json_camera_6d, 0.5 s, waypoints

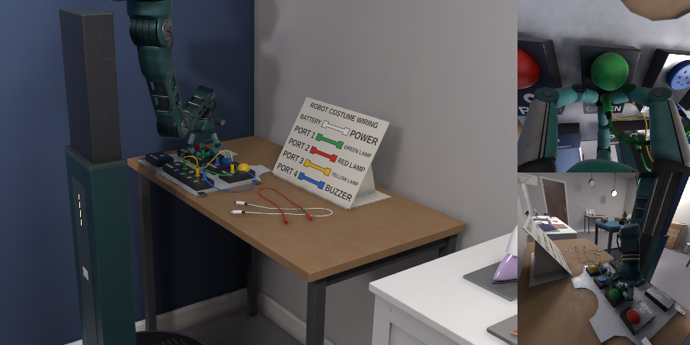R -209 -60 2591, -1 98 19, 16 19 -97, 19, tips 0 -18 137, 16 9 136, -16 9 137. Base. Camera 825, 0 -94 -33
{"arm": {"position": [-0.209, -0.060, 2.591], "rotation": [0.988, -0.017, 0.155, 0.155, 0.187, -0.970], "gripper": 0.019, "thumb": [0.000, -0.018, 0.137], "index": [0.016, 0.009, 0.136], "middle": [-0.016, 0.009, 0.137]}, "base": [0.000, 0.000, 0.000]}

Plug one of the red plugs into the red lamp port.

{"arm": {"position": [-0.197, -0.109, 2.567], "rotation": [0.988, -0.016, 0.155, 0.156, 0.187, -0.970], "gripper": 0.024, "thumb": [0.000, -0.021, 0.137], "index": [0.018, 0.010, 0.136], "middle": [-0.018, 0.010, 0.137]}, "base": [0.000, 0.000, 0.000]}
